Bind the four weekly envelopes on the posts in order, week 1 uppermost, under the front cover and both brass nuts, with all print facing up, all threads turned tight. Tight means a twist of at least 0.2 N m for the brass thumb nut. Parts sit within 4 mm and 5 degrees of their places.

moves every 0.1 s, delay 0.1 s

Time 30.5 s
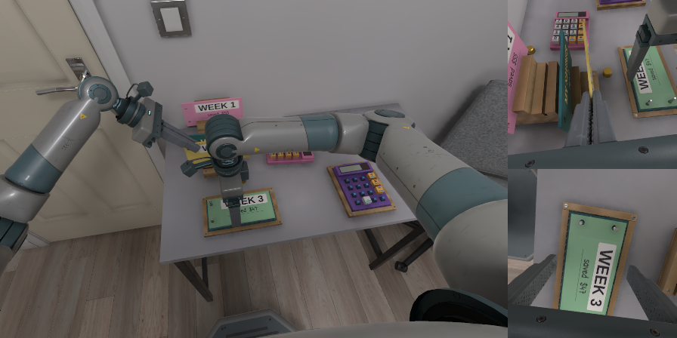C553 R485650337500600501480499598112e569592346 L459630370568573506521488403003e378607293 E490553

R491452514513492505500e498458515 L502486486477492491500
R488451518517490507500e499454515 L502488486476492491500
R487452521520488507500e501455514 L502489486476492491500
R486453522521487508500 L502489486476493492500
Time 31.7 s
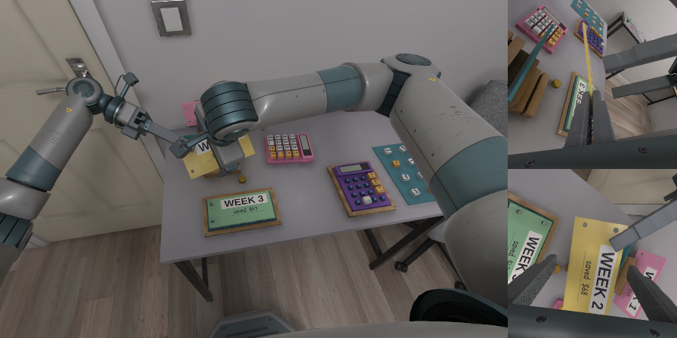C553 R472619356474585545457448574112e570569353 L461619359588543480528420447003e379609293 E490553

R497512506 L501495495491497497500
R498508504
R499504502
hold
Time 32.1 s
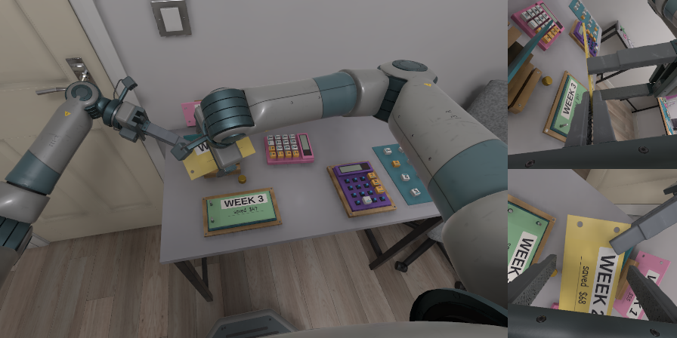C553 R471622358473585546457447573112e570571352 L461618358589539479527415455003e379609292 E490553

R500500499
hold
hold
R501499499500500500476
hold
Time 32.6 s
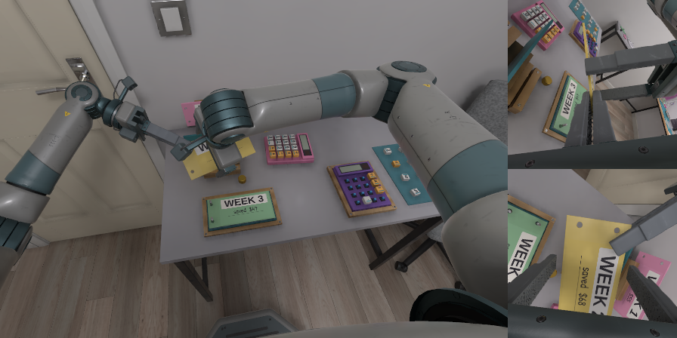C553 R471622358473585546457447573092e569571352 L461618358589539479527415455003e379609292 E490553

R501499499
R501499499501500500495
hold
hold
R501499499500500500500
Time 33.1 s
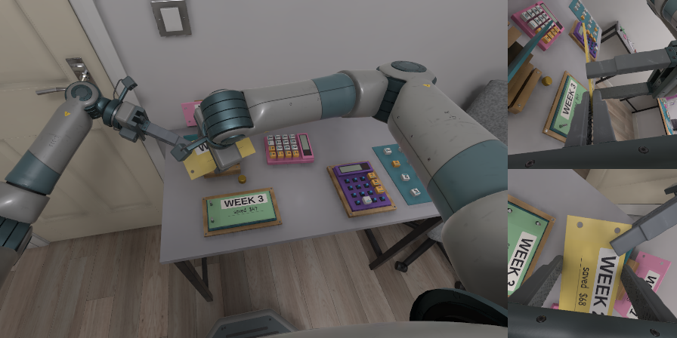C553 R471622358474585546457447573091e569571352 L461618358589539479527415454003e379609292 E490553

hold
hold
hold
L501499499500500500527
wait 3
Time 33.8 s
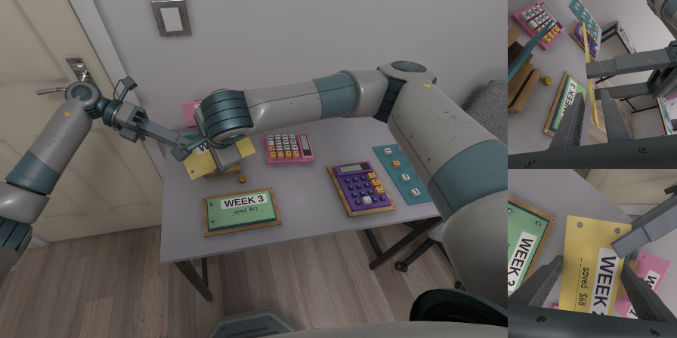C553 R471622358474585546457447573091e569571352 L461618358590539479527415455030e379609292 E490553

L497497500
L491495501
R501501498499501500500 L480490505502500501500
R503504495497502499500 L468485512504501501500
R507510490493504498500 L465484519509503503500
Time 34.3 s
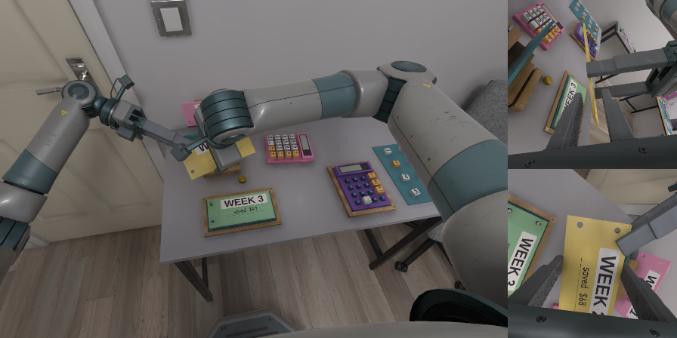C553 R471623358474585545458448574091e569572352 L457617359589540479527415454030e377607292 E490553

R512518483489507496500 L472488527515505504500
R516525477485510494500 L483493532520506506500
R518530473482512493500 L491496535523507507500
R520532471480513493500 L493497536524506507500
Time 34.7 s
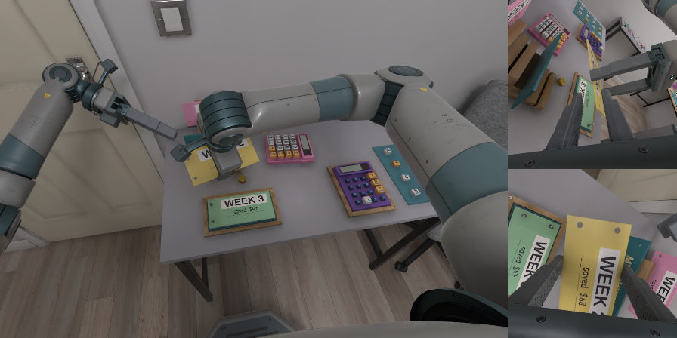C553 R475629353481591536462459583091e568575351 L448613368587546482527425440030e378600299 E490553

R520533469479513493500 L493498536524506508500
R521533468479514492500 L493498536525506508500
R520533468479514492500 L493498536525507508500
R518533471481512493500 L493497537525507507500
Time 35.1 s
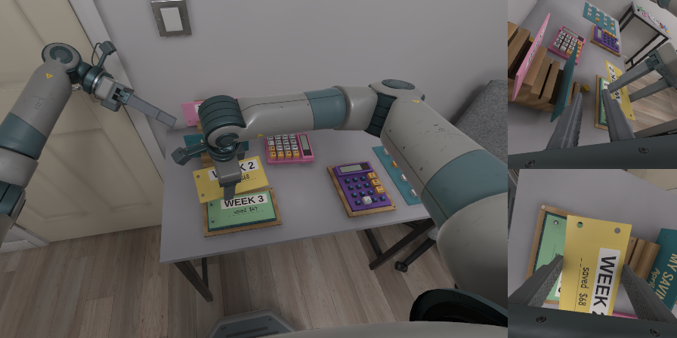C553 R481640343493598516473482595091e568583349 L446613380581557489527446420030e381593305 E490553

R514534478485509495500 L493497537525507507500
R509531486491506497500 L493497538525506507500
R505524492 L493497537525506508500
R502515496 L495498537524506508500
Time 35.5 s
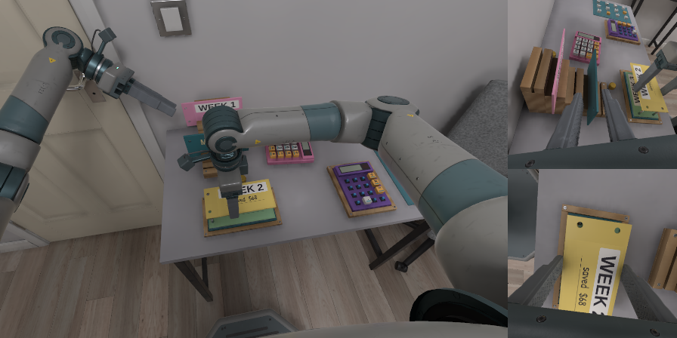C553 R485650337500600501482499598091e569589347 L443612392576564500523472407030e384588309 E490553

R501507498500500500500 L497499535523506507500
L502502529518505506500
L507507519512503504500
L510508510
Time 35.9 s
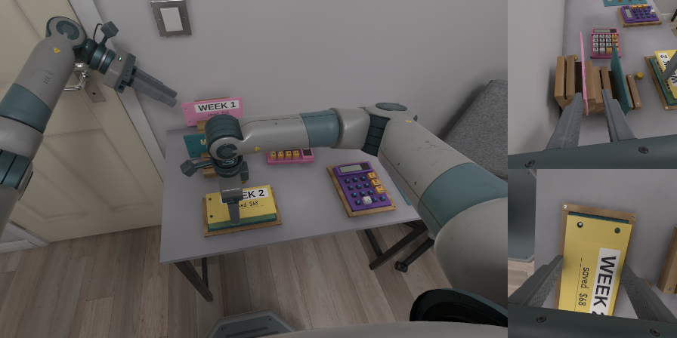C553 R485653336500600500482500598091e569591346 L442613403572569511518496402030e387585313 E490553

hold
L504503500
hold
hold
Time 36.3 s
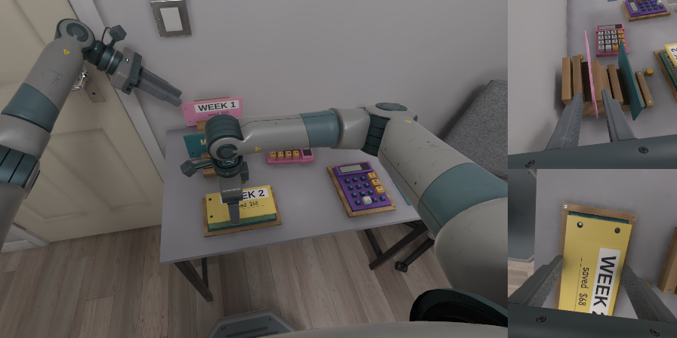C553 R485653336500600500482500598091e569591346 L444615405571569512517500402030e388586313 E490553

hold
R500501499 L505502500
R500503499 L510507500
R500507499 L518515502
R500510499 L523521503
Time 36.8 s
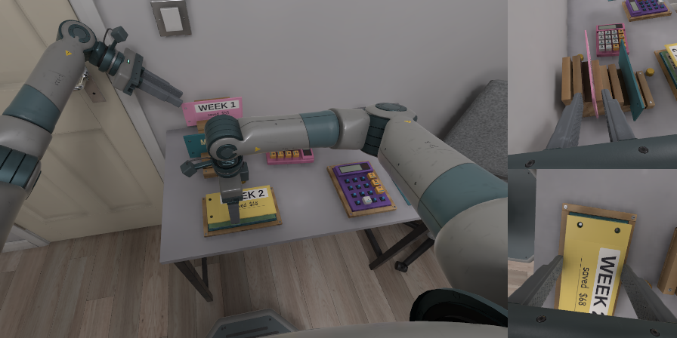C553 R485654336500600500482500598091e569591346 L446616405571569513518500402030e389587313 E490553

R500512499 L523521502
R501513500500500500500 L519516502
R501511500 L512509500
R501508499
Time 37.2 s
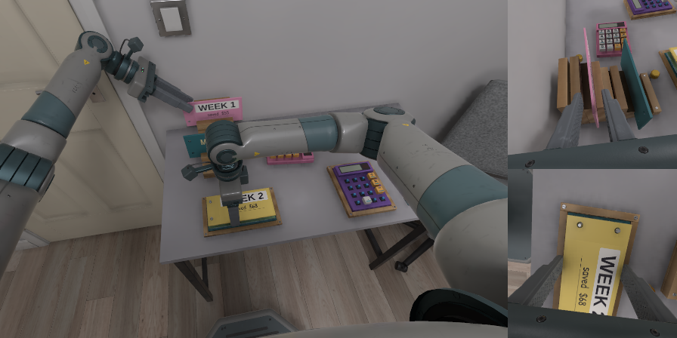C553 R485658336500600500482500598091e569593345 L452623406571569512518500402030e393590314 E490553

R500505499
R500502499 L501499499
Le507501503
hold
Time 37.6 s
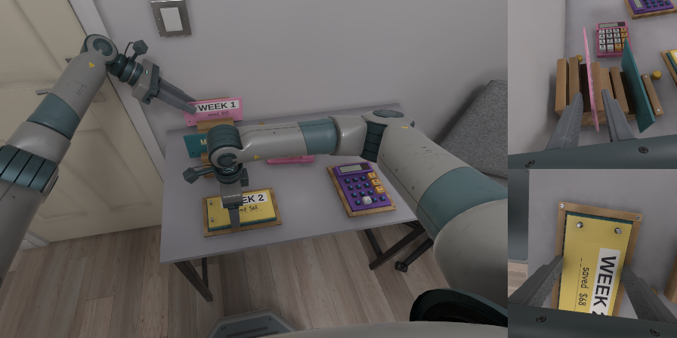C553 R485660336500600500482500598091e569594345 L453624406571569513518500402030e393590314 E490553

hold
hold
hold
R501499499500500500521 L500499499500500500470
